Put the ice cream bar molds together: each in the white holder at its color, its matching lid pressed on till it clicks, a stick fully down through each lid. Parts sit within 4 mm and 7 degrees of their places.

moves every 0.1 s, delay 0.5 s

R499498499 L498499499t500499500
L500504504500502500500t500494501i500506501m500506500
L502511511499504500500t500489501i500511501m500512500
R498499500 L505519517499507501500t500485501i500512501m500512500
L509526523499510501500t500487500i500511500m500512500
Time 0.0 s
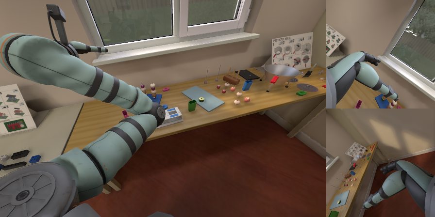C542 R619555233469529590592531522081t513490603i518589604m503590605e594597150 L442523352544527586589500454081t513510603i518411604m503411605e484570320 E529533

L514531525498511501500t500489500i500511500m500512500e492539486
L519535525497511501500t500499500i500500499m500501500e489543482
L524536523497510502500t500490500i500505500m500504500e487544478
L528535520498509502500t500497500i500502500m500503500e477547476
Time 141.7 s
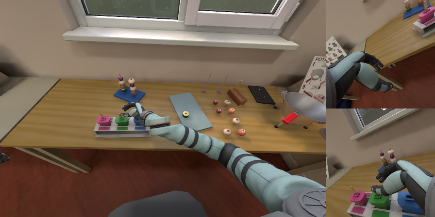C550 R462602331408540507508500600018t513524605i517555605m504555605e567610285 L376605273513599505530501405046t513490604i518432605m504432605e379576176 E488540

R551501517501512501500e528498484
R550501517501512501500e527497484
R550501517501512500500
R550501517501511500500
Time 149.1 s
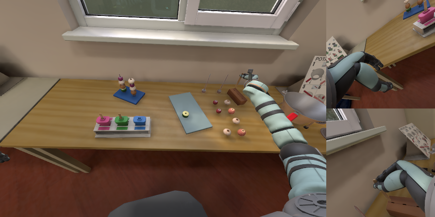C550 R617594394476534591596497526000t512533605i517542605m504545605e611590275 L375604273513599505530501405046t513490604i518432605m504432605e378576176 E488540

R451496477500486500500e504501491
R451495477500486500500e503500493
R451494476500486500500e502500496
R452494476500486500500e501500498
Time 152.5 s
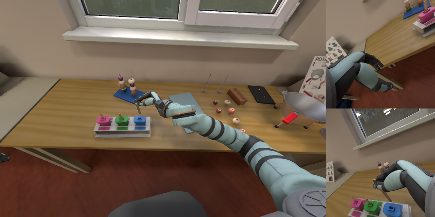C550 R477586329407537504503497600000t512533605i518542605m503545604e583601289 L375605273513599505530501405046t513490604i518432605m504432605e379576176 E488540

R500503502490502502500e497498503
R500504501491502501500
R501504501495501501500
R501504500
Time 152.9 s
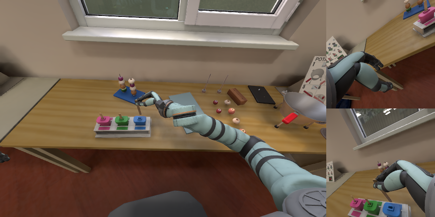C550 R478586329407537504503498600000t512533605i518542605m503545604e584601288 L375604273513599505530501405046t513490604i518432605m504432605e378576176 E488540

R501503499
R501502499
R501501499499500500500
hold
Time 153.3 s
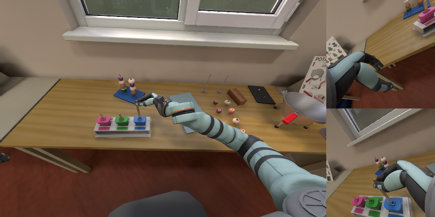C550 R477588330406535501506512599000t513533605i517543605m503545604e583601289 L375605273513599505530501405046t513490604i518432605m504432605e379576176 E488540

hold
hold
R501498500
R501496500
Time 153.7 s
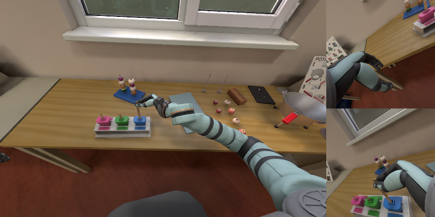C550 R477590330406535501506512599000t513533605i517543605m503545604e583602288 L375605273513599505530501405046t513490604i518432605m504432605e379576176 E488540

R501494499
R501493499
R502493499
R502494499
R501496499
hold
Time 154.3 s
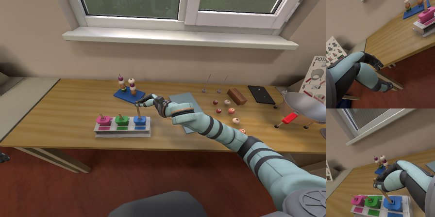C550 R477589330406535501506513599000t513533605i517543605m503545604e582601289 L375605273513599505530501405046t513490604i518432605m504432605e378576176 E488540

Rt502512496i500496498
hold
hold
R501500499499500497500
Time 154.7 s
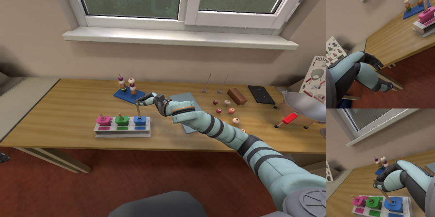C550 R477587330406535501506513599000t513533605i517543605m503545604e582601289 L375605273513599505530501405046t513490604i518432605m504432605e379576176 E488540

R500502499498500495500
R500503499498500496500
R501504499499500498500
R501504499
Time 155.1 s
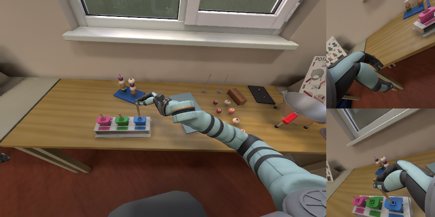C550 R477587330406535501506513599000t513533605i517542605m503545604e582601289 L375605273513599505530501405046t513490604i518432605m504432605e379576176 E488540

R501503499
hold
hold
hold
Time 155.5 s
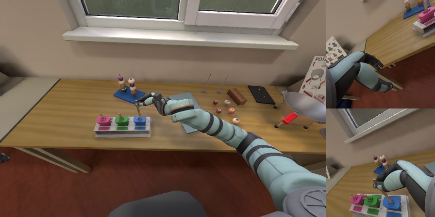C550 R477589330408540500507515599000t513533605i518542605m503545604e581599291 L375605273513599505530501405046t513490604i518432605m504432605e379576176 E488540

R501498499
R501496499
R501494499
R501493499
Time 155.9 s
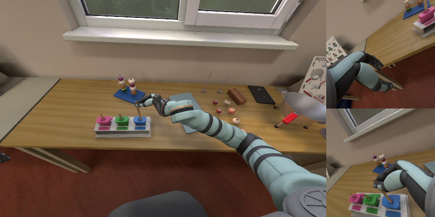C550 R477590330408540500507515599000t513533605i518542605m503545604e581600291 L375605273513599505530501405046t513490604i518432605m504432605e378576176 E488540

R501493499
R501494499
hold
hold
hold
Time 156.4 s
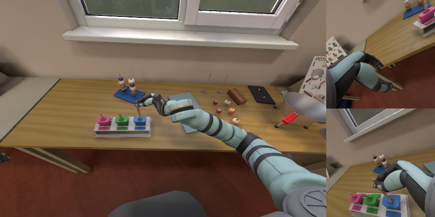C550 R477589330408540500507515599000t513533605i518542605m503545604e581600291 L375605273513599505530501405046t513490604i518432605m504432605e379576176 E488540

R502500500499500500500
R502502500498500500500
R502503500
R502504500
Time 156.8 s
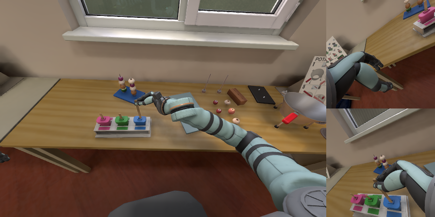C550 R477587330408540500507515599000t513533605i518542605m503545604e581599292 L375605273513599505530501405046t513490604i518432605m504432605e379576176 E488540

R501504499e502499500
R501502499e501499500
R501500499
R501500499t501512495i500497498m500496498
hold
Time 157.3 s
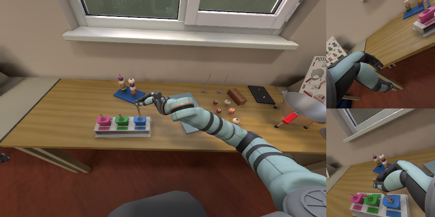C550 R477589330408540499507517598000t513533605i518542605m503545604e581599291 L375605273513599505530501405046t513490604i518432605m504432605e379576176 E488540

hold
R501496499
R501493499
R501493499501500502500
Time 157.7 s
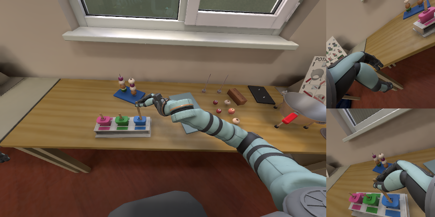C550 R477590330408540499507517598000t513533605i518542605m503545604e582599291 L375605273513599505530501405046t513490604i518432605m504432605e379576176 E488540

R502495499503500504500
R502496500505500505500
R501498500506500506500
hold
